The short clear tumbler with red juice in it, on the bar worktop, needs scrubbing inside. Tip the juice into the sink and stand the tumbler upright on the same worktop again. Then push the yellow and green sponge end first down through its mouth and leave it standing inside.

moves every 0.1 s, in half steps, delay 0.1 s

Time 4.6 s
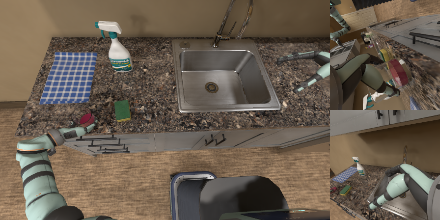C565 R585579316422562492492502600080t513490603i518589604m503590605e683594287 L421658312502550587400500502071t513503604i518420605m503419605e445613227

Lt501475501i499512502m500505500
R503498499 L503496499t501472501i499517502m500509500
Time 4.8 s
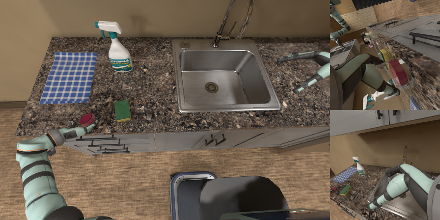C565 R585579316422562492492502600080t513490603i518589604m503590605e683594287 L421658312502550587400500502070t513500605i518419606m503418606e445613227

Lt501474499i499519501m500511499
L503494499t501474499
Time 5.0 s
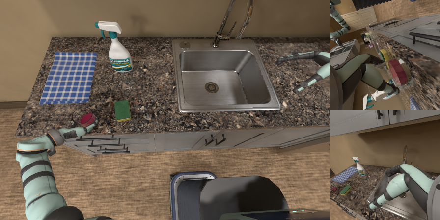C565 R585579317422562492492502600080t513490603i518589604m503590605e683594287 L421658312502550587400500502069t513500605i518419606m503418606e445613227

L503482499
L507468498
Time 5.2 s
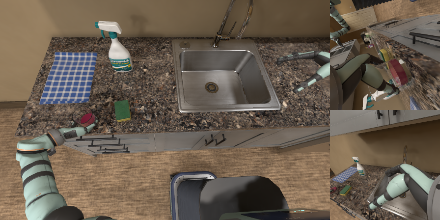C565 R585579317422562492492502600080t513490603i518589604m503590605e683594287 L421656313502550586400500502069t514500605i518420606m503419605e444612227

L521450501500502500500
L537436504
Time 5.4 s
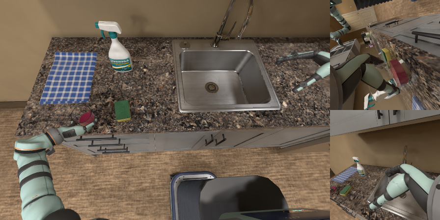C565 R585579317422562492492502600080t513490603i518589604m503590605e683594287 L423651313502550586400500503069t514500605i518420606m503419605e443609224

L562440511502502501500
L583456518502504501500
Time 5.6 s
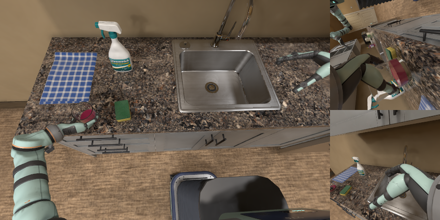C565 R585579316422562492492502600080t513490603i518589604m503590605e683594287 L428646314502550586400499503069t514500605i518420606m503419605e442605220

L594474522501506498500
L602486524501506498500t498473499
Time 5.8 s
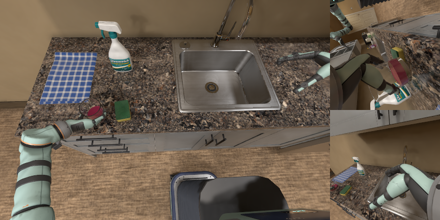C565 R586579316422562492492502600080t513490603i518589604m503590605e683594287 L438644317504550586400500505069t514500605i518420606m503419605e442604217

L604492525500506500500
L605492525500506500500
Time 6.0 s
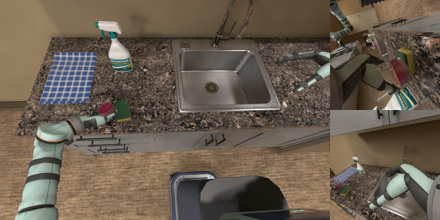C565 R585579317422562492492502600080t513490603i518589604m503590605e683594287 L450643320506551586400499507069t514500605i518420606m503419605e442604217

L605492525503506499500e502516518
L606492524503506499500e503518522
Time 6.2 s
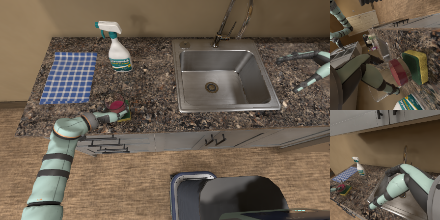C565 R585579317422562492492502600080t513490603i518589604m503590605e683594287 L461643323507550586400500509068t513500605i518420606m503419605e442605218

L606492524500506500500
L605492525500508500500
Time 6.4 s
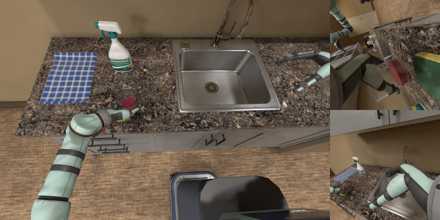C565 R585579317422562492492502600080t513490603i518589604m503590605e683594287 L473643326509550586401500511068t513500605i518420606m503419605e442605221

L605490527
L605492525501506498500
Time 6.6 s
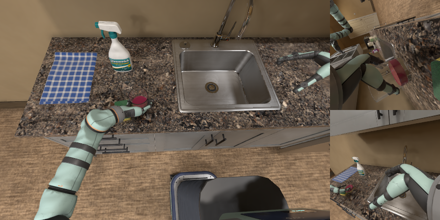C565 R585579317422562492492502600080t513490603i518589604m503590605e683594287 L484643329511550586401500513069t513500605i518420606m503419605e443606226

L605492525499506497500
L605492525499506497500
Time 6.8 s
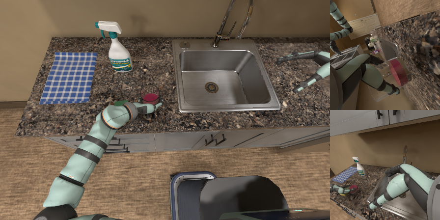C565 R585579317422562492492502600080t513490603i518589604m503590605e683594287 L498642333513551585401501515068t513500605i518420606m503419605e444606232

L605492525497506497500
L605492527493506496500
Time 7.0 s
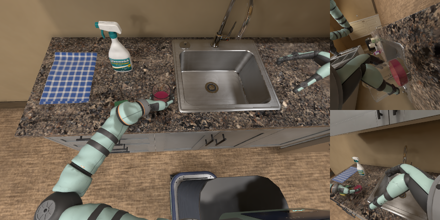C565 R585579317422562492492502600080t513490603i518589604m503590605e683594287 L507642335515552584401502516069t513500605i518420606m503419605e445606240

L605492527490504492500e529506582
L605492527488504492500e535508582
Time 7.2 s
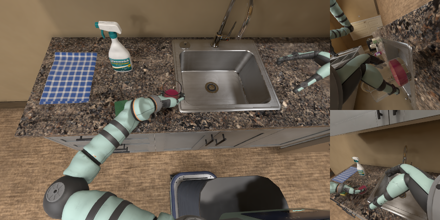C565 R585579317422562492492502600080t513490603i518589604m503590605e683594287 L518642339518554582402506517068t513500605i518420606m503419605e448607248

L605492525486504491500e543508584
L605492525485504488500e550510583
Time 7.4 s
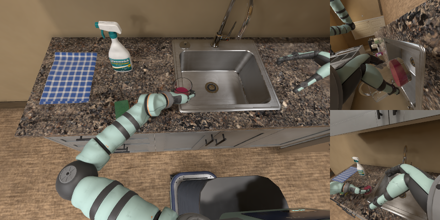C565 R585579317422562492492502600080t513490603i518589604m503590605e683593287 L533642342522559578402512519068t513500605i518420606m503419605e452607257

L605492527485502488500
L605492527483502488500
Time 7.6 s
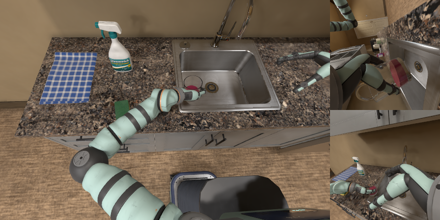C565 R586579317422562493492502600080t513490603i518589604m503590605e683593287 L541642345524562575403516518068t513500605i518420606m503419605e458608266

L605494527483502488500
L605494527483502488500
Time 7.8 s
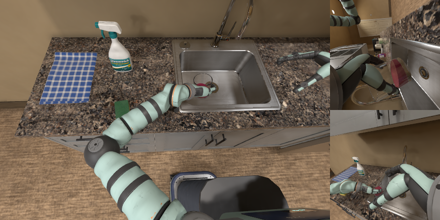C565 R586579317422562492492502600080t513490603i518589604m503590605e683593287 L555642349529566569404524517068t513500605i518420606m503419605e465610273

L605492527483502488500
L603494527483504488500
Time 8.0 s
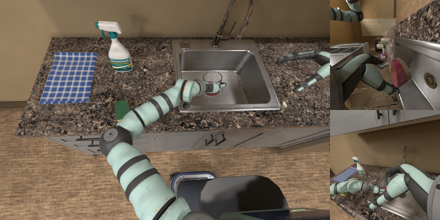C565 R586579317422562492492502600080t513490603i518589604m503590605e683593287 L567642352533569564406529517068t513500605i518420606m503419605e474612280

L599494525485502488500
L592494523487502489500
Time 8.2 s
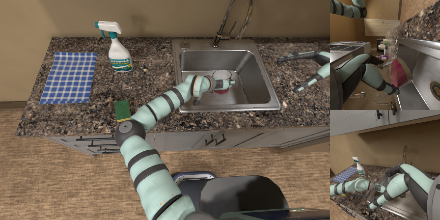C565 R586579317422562492492502600080t513490603i518589604m503590605e683593287 L575642354536571560407534516068t513500605i518420606m503419605e483613285

L568492517490502492500t499474499m501510500
L543492510493500496500
